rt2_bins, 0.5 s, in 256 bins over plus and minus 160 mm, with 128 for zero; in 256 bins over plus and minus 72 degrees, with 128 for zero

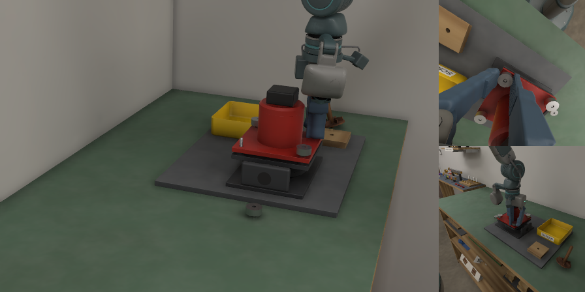R 541 47 86, 0 0 -100, -52 85 0, 25. Camera 40 1086 488, 53 -77 -36, -82 -58 4

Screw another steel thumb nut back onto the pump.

0 124 128 128 128 128 156 142
